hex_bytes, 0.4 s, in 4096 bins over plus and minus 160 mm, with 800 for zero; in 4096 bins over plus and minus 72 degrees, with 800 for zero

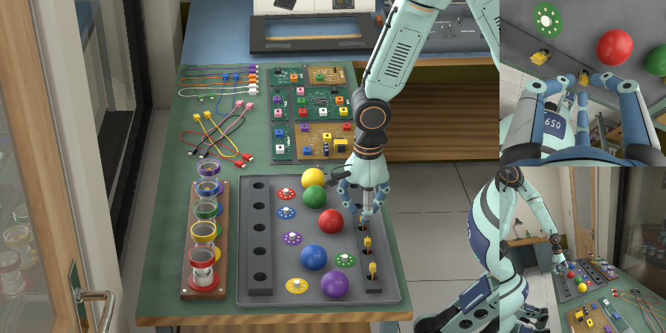R 211 998 1296, 0 100 0, 1 0 100, 28, tips 0 -22 146, 19 11 146, -19 11 147. Base. Camera 1061, -2 56 83, 100 3 0

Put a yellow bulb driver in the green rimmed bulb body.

7FD7FE86F800800800E248008528007C97DE8018487DE802800800800
